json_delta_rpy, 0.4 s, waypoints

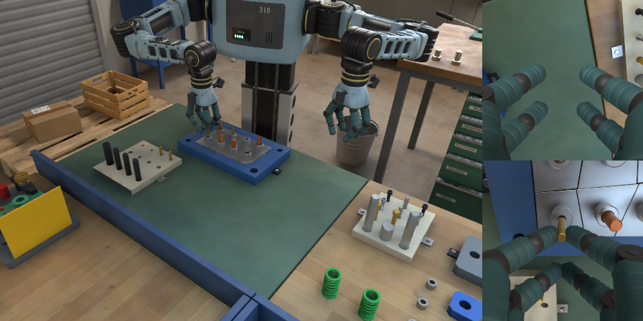R 416 -51 974, 0 0 -100, 30 95 0, 3, tips 19 -10 130, 19 9 131, -19 5 130, -19 -7 130. L 459 359 1067, 0 0 -100, 55 83 0, 27, tips 18 21 131, 19 -22 131, -19 -21 131, -19 21 131. Base. Camera 1346 405 1570, -77 -28 -57, -35 94 1

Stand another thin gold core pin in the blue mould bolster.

{"right": {"position": {"x": 0.6, "y": 0.3, "z": -16.7}, "grip": 0.00, "thumb": {"thumb_x": 0.0, "thumb_y": 7.0, "thumb_z": -2.9}, "index": {"index_x": 0.0, "index_y": -12.7, "index_z": -5.6}, "middle": {"middle_x": 0.0, "middle_y": -11.5, "middle_z": -5.9}, "ring": {"ring_x": 0.0, "ring_y": 11.0, "ring_z": -5.4}}, "left": {"position": {"x": -0.1, "y": -0.2, "z": 0.1}, "thumb": {"thumb_x": 0.0, "thumb_y": -0.3, "thumb_z": -0.2}, "index": {"index_x": 0.0, "index_y": -0.4, "index_z": -0.1}, "middle": {"middle_x": 0.0, "middle_y": -0.3, "middle_z": 0.1}, "ring": {"ring_x": 0.0, "ring_y": -0.3, "ring_z": 0.1}}, "base": {"forward": 0.1, "left": 0.0, "turn_left": 0.0}}
